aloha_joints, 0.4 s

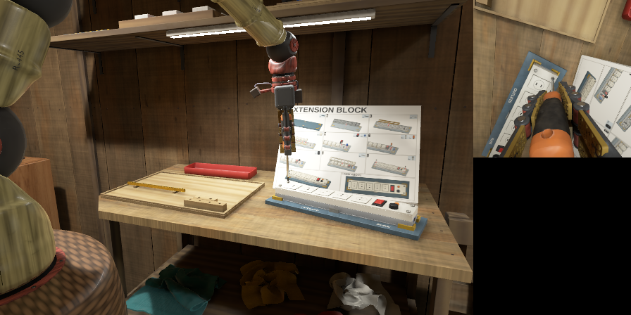R joints 4 25 23 70 0 56 54, 735 -51 958, 11 -1 -99, 84 53 8, 27. Torso joints 140. Base. Camera -48 -530 1130, 74 64 -21, 65 -76 -2
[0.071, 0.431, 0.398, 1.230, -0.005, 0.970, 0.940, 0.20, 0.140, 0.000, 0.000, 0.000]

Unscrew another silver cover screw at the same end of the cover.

[0.069, 0.438, 0.396, 1.224, 0.001, 0.970, -0.008, 0.00, 0.140, 0.000, 0.000, 0.000]
